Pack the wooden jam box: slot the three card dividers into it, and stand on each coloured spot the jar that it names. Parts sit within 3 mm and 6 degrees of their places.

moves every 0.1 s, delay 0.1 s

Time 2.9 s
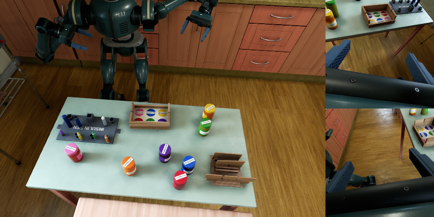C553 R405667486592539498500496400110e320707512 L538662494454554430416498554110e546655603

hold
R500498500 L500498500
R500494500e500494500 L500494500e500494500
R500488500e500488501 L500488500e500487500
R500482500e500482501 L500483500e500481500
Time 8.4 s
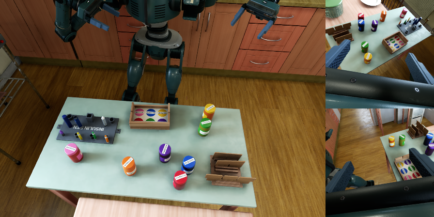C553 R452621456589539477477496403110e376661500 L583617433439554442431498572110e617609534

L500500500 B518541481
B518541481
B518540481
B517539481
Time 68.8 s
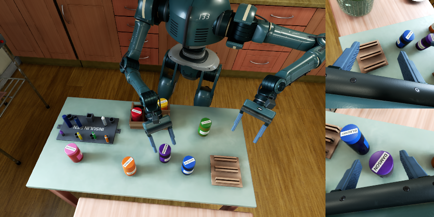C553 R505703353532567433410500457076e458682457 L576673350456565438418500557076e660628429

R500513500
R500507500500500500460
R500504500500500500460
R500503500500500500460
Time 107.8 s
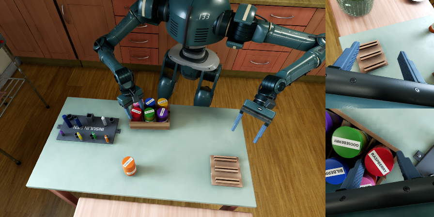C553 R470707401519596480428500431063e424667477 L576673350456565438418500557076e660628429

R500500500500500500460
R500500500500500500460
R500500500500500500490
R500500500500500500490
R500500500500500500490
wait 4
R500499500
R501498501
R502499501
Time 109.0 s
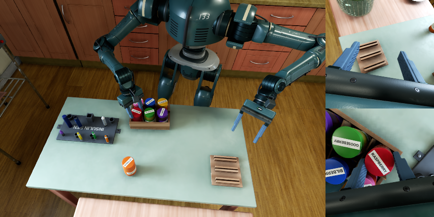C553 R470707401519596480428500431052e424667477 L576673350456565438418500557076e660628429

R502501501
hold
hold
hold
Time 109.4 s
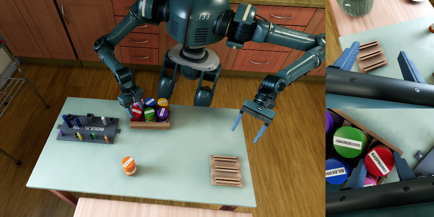C553 R470707401519596480428500431052e424667477 L576673350456565438418500557076e660628429

hold
R500501500500500500510
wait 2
R500500500
hold
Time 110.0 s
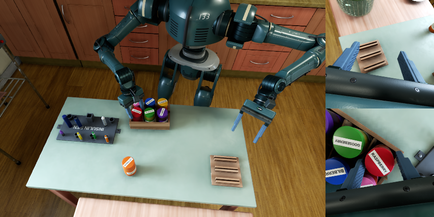C553 R471708402519596480428500431062e424668477 L576673350456565438418500557076e660628429

hold
R500494500
R500486500500500500533
R500473500499500499500
R500464500497500497500
R497459503492500493500
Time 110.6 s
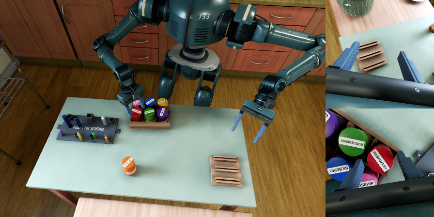C553 R471700401520596479428500431075e423664476 L576673350456565438418500557076e660628429

R492460509488500489500
R484469518487500487500
R478480524487500487500
R476487526487500488500
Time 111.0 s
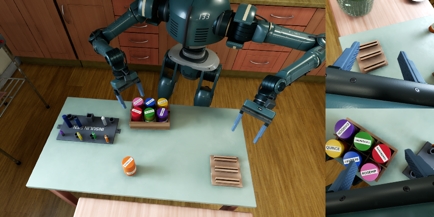C553 R466685406534587464427500431095e416661494 L576673350456565438418500557076e660628429

R478490524489499489500
R484493517492499492500
R490496509495500495500
R495498504
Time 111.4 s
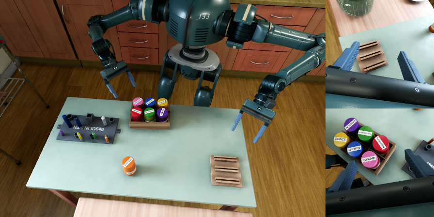C553 R458681415546575453428500431095e413655513 L576672350456565438418500557076e660628429

hold
hold
hold
hold
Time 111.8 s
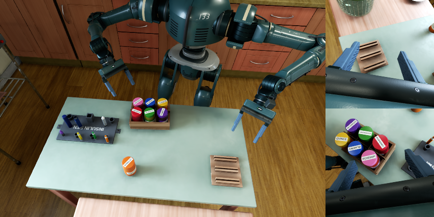C553 R457681416546574452428500431095e412655513 L576673350456565438418500557076e660628429

hold
hold
hold
hold
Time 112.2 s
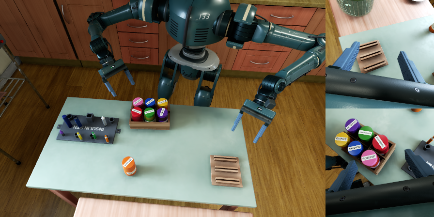C553 R457681416546575452428501431095e412655513 L576673350456565438418500557076e660628429

hold
hold
hold
hold
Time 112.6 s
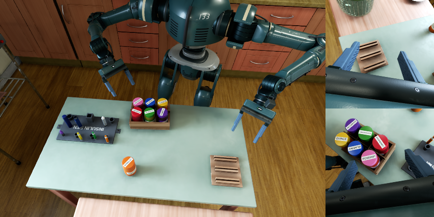C553 R457681416546575452428501431095e412655513 L576673350456565438418500557076e660628429

done
